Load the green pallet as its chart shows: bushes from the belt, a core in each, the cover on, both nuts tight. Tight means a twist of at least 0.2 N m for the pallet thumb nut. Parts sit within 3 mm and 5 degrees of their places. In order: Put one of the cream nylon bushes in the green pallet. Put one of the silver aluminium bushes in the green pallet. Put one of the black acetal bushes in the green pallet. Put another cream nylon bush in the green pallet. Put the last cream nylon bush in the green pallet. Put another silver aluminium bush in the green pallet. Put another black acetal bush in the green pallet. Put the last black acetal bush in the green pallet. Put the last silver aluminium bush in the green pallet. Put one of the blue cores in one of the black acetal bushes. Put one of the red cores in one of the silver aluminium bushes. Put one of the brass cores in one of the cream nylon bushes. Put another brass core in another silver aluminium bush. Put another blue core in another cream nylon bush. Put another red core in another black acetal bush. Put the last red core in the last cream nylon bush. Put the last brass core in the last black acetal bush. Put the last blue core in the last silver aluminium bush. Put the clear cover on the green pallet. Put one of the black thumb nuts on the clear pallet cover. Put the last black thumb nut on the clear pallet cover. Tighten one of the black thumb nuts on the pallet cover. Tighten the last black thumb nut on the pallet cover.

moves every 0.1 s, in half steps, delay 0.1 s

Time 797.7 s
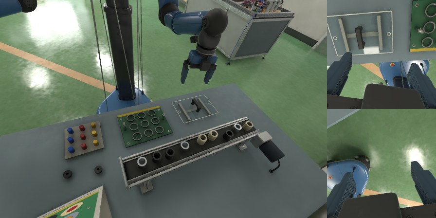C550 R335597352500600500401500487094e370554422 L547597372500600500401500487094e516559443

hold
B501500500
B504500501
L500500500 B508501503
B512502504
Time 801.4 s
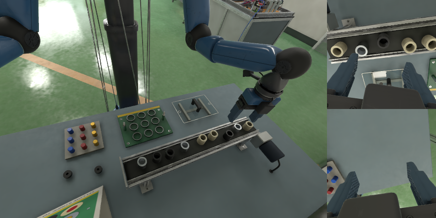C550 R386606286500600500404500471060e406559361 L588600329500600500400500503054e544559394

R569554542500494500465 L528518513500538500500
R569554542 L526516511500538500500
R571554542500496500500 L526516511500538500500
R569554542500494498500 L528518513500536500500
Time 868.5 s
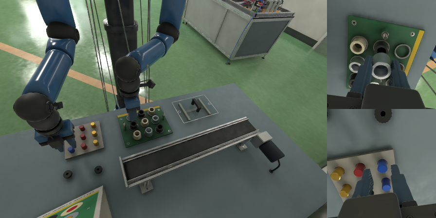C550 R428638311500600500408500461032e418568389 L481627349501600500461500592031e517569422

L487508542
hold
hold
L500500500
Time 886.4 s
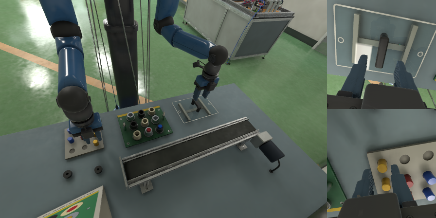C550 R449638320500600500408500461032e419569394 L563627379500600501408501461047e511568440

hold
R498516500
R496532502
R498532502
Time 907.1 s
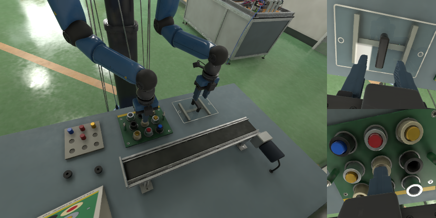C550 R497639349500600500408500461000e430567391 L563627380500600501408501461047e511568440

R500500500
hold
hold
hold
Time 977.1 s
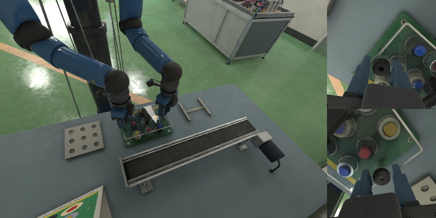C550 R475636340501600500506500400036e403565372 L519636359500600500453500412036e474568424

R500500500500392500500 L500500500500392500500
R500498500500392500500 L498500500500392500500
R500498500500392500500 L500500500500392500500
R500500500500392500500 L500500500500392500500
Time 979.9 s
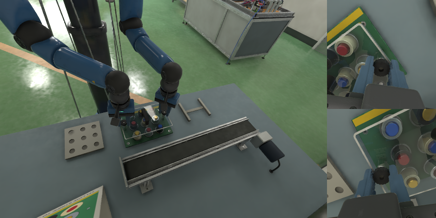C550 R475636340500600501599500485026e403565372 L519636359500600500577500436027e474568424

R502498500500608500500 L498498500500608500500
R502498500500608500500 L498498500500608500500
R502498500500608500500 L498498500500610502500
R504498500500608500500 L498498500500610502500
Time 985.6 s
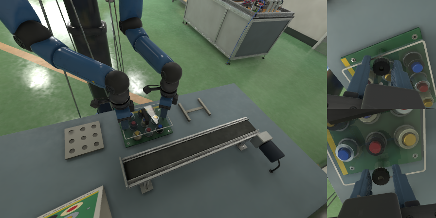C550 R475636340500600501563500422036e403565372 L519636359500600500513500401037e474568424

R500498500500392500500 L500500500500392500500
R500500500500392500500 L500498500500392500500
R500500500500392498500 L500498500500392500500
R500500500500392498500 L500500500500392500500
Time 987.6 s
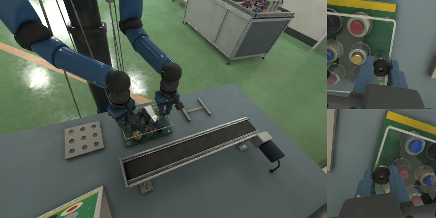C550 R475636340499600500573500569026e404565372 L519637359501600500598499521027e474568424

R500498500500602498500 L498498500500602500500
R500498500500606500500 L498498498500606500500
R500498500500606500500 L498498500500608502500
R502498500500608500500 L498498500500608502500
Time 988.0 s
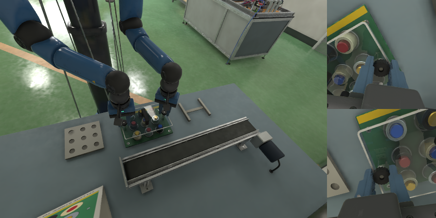C550 R475636340500600501600500507026e403565372 L519637359501600500588499453027e474568424

R502498500500608500500 L498498500500606500500
R502498500500608500500 L496498500500608500500
R502498500500608500500 L496498500500608500500
R502498500500608500500 L496498500500608502500
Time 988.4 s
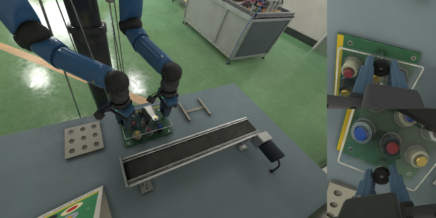C550 R475637340500600501573500431026e403565372 L519637359501600500526499403027e474568424

R504498500500606500500 L496498500500608502500
R504498500500606500500 L496498502502608500500
R504498498500608500500 L496498502502608500500
R504498498500608500500 L496498502502608502500
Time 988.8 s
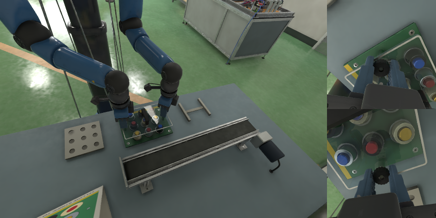C550 R475637340500600500500500400026e403565372 L519637358501600499447500415026e474568424

R504498498498608498500 L496498502502606502500
R504498498498608498500 L496498502502606500500
R504498496498608498500 L498498502502608500500
R502498496498608500500 L498498504502608500500
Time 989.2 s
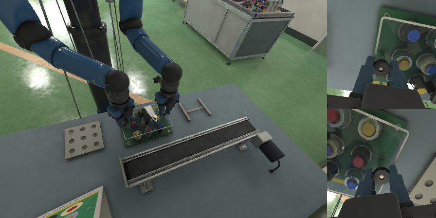C550 R475637340500600500427500432026e403565372 L519637358500600499402500480026e474568424

R502498496498608500500 L498498504502608500500
R502498496498606500500 L498498504502606500500
R502498496498592500500 L498498504502592500500
R502498496498576500500 L500498502502576500500
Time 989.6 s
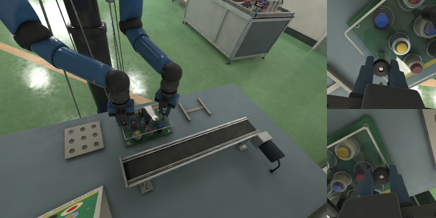C550 R475637340500600500400500505026e403565372 L519637358500600500418500557026e474568424

R500498496498564500500 L500498502500562500500
R500498496498556500500 L500498502500556500500
R500498496498552500500 L500498502500554500500
R500498496498552500500 L500498502500552500500
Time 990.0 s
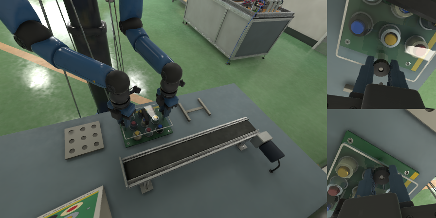C550 R475637340500600500416500554026e403565372 L519637359500600500458500591026e474568424

R500498496498552500500 L500498502500550500500
R500498496498550500500 L500498502500550498500
R500498498498548500500 L500498502500548498500
R500498498500548500500 L500498502502546500500
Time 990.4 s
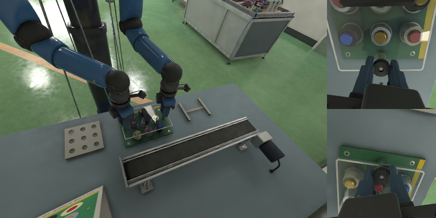C550 R475637340500600500442500581026e403565372 L519637359500600500494500600026e474568424

R500498498500544500500 L500498502502544500500
R500498498500540500500 L500498502500540500500
R502498498500528500500 L498498502500526500500
hold
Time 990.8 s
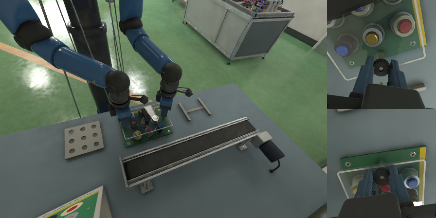C550 R475637340499600500465500594026e403565372 L519637359500600500520500598026e474568424

hold
R500500500500500500500
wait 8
R500500500500500500520 L498498502500502500520
hold
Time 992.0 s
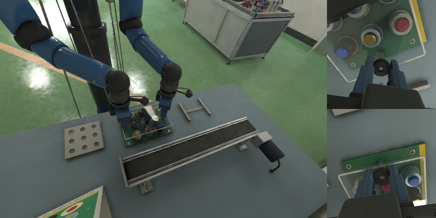C550 R475637340499600500466499594026e403565372 L519637359501600500521500598026e474568424

hold
hold
hold
L500500500
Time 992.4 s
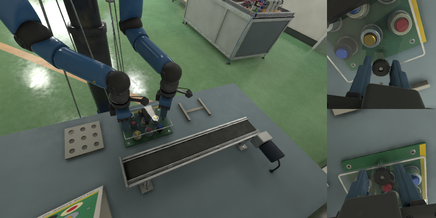C550 R475637340499600500466499594046e403565372 L519637359501600500522500598046e474568424

hold
hold
R500490500500502500500 L500492500
R500474500 L500474500
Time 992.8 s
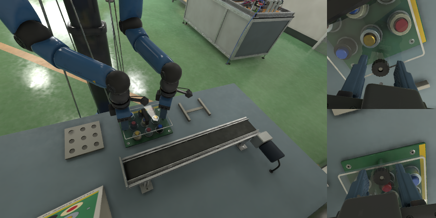C550 R475637340499600500466499594046e403565372 L519637359500600500522500598046e474568424

R498456498 L502454502
R490436494 L508436506
R478428491 L520430509
R466434487 L532434513
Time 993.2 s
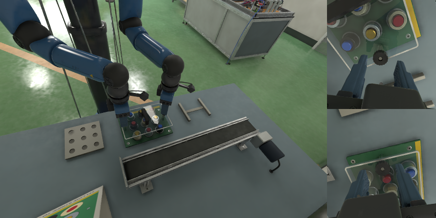C550 R474625339500600500467500594046e400566373 L520625360501600500522500598046e473568424

R464446485 L536446515
R470462487 L532460513
R480478491 L522476507
R490492496
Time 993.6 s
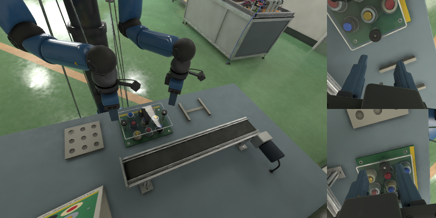C550 R466614336500600500467500594046e397567373 L528614363500600500522500598046e474568421

L502498502
hold
R500498500
hold
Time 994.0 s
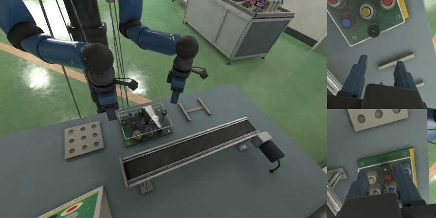C550 R466614336499600500467500594046e397567373 L528614363500600500522500598046e474568421

hold
hold
hold
hold
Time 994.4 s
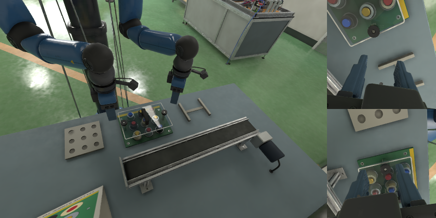C550 R466614336499600500467500594046e397567373 L528614363500600500522500598046e474568421

hold
hold
hold
hold
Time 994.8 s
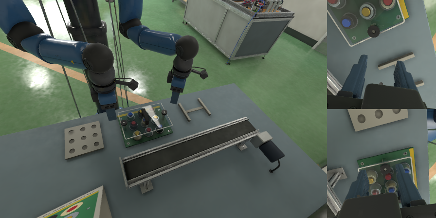C550 R466614336499600500467500594046e397567373 L528614363500600500522500598046e474568421

done
